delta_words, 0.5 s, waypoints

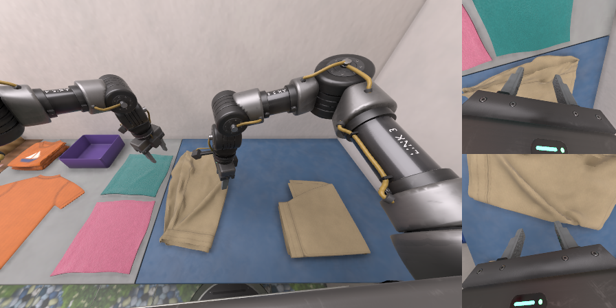R -34 475 336, -10 99 3, -29 -6 96, 60. L -307 470 457, 4 99 13, 44 -14 89, 60. Base. Camera 627, 0 72 70, 100 0 0

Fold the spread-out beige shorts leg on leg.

R right 65 up 10 away 44 tipnear 3 cw 22 tipright 5 L left 2 up 5 near 34 tipnear 7 ccw 21 tipleft 1 B500500500
